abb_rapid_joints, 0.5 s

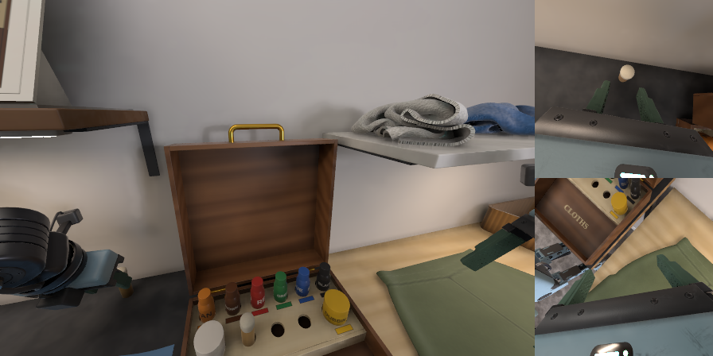R joints 58 87 15 129 123 -95 -13, 350 -336 179, 21 40 -89, 88 -47 -1, 110. L joints 136 58 -92 122 -108 81 -113, 543 260 73, 50 1 -87, 3 -100 0, 48. Torso joints 305. Base. Head -9 20. Camera 237 -14 396, 93 -14 -34, -15 -99 0
T_ROB_R: MoveAbsJ [57.8,87.3,15.2,128.8,122.5,-95.4,-13.1], vmax, fine, tool0;
T_ROB_R: g_MoveTo 110.0;
T_ROB_L: MoveAbsJ [135.8,58.2,-92.2,121.8,-107.7,81.0,-113.0], vmax, fine, tool0;
T_ROB_L: g_MoveTo 47.8;
Set_torso [304.6];
Set_base [0.0,0.0,0.0];
Set_head [-8.6,20.0];

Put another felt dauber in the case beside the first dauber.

T_ROB_R: MoveAbsJ [57.9,87.7,15.2,128.7,122.8,-95.3,-13.2], vmax, fine, tool0;
T_ROB_L: MoveAbsJ [132.9,55.9,-94.8,116.6,-111.1,76.7,-114.3], vmax, fine, tool0;
Set_torso [303.3];
